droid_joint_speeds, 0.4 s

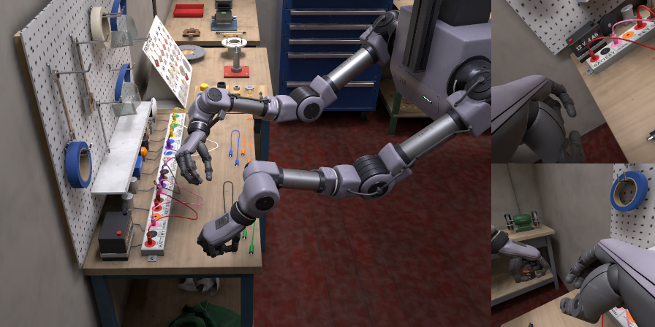R joints 50 -3 58 53 -76 -12, 692 -40 179, -18 68 -71, 87 44 20, 22, tips 15 28 124, 22 65 125, 5 66 125, -11 40 66, -27 38 59. L joints 43 -9 61 -1 -69 -9, 702 163 85, -1 0 -100, -97 23 1, 10, tips 15 -29 108, 22 -64 109, 5 -43 74, -11 -40 66, -27 -38 59. Torso joints 523. Base. Camera 928 1084 1000, -25 -79 -56, -95 30 0

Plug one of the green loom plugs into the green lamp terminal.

[0.00, 0.00, 0.00, 0.00, 0.00, 0.00, 0.77, 0.000, 0.000, 0.000, 0.000, 0.000, 0.000, 0.000, 0.000, 0.000, 0.000, 0.000, 0.000, 0.000, 0.000, 0.000, 0.00, 0.00, 0.00, 0.00, 0.00, 0.00, 0.89, 0.000, 0.000, 0.000, 0.000, 0.000, 0.000, 0.000, 0.000, 0.000, 0.000, 0.000, 0.000, 0.000, 0.000, 0.000, 0.000, -0.130, -0.243, 0.105]
